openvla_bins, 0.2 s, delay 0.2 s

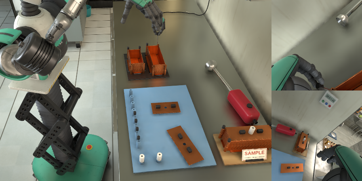R 16 -226 851, -1 73 68, 98 13 -12, 96, tips 15 -12 123, 21 106 124, 4 106 125, -13 107 122, -28 104 102. L 137 -359 1599, 0 72 70, -99 9 -10, 4, tips 15 -36 124, 24 -54 125, 6 -56 126, -10 -43 56, -22 -42 51. Base. Camera 990, 1 -73 -68

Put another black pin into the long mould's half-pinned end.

128 128 128 128 128 128 255 128 128 128 128 128 128 128 128 128 128 128 128 128 128 128 129 130 130 128 128 128 0 128 128 128 128 128 128 128 128 128 128 128 128 128 128 128 128 128 128
